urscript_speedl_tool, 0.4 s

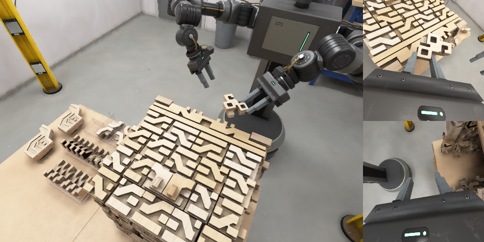R 131 573 725, 50 82 -28, -47 -1 -88, 55. L 235 502 501, -73 65 -19, -26 0 97, 33. Camera 1047, 1 76 65, 100 -2 0

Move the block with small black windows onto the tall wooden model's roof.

speedl(in_tool([0.000, 0.000, 0.000, 0.00, 0.00, 0.00]), a=5) # right
rq_move(127) # right
speedl(in_tool([0.067, -0.159, 0.083, 0.52, -0.01, -0.44]), a=5) # left
rq_move(255) # left
